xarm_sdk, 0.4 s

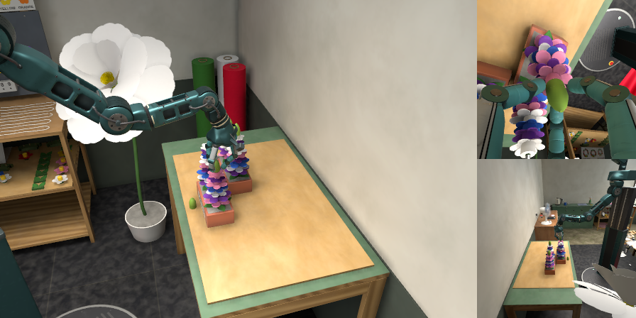R 553 -228 993, -17 12 -98, -78 60 21, 33, tips 0 -25 153, 22 13 152, -21 12 152. Base. Camera -191 -1028 1731, 61 57 -55, 68 -73 -1
arm.set_servo_cartesian([552.8, -227.7, 993.5, 168.0, -0.1, -127.5])
arm.set_gripper_position(190)
arm.move_thumb(0.0, -24.8, 152.5)
arm.move_index(21.9, 12.7, 152.4)
arm.move_middle(-21.1, 12.2, 152.2)
base.move(0.0, 0.0, 0.0)

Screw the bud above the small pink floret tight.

arm.set_servo_cartesian([552.8, -227.8, 994.4, 168.0, -0.1, -130.6])
arm.set_gripper_position(136)
arm.move_thumb(0.0, -19.8, 152.5)
arm.move_index(17.9, 10.7, 152.4)
arm.move_middle(-17.1, 10.2, 152.2)
base.move(0.2, 0.0, 0.0)
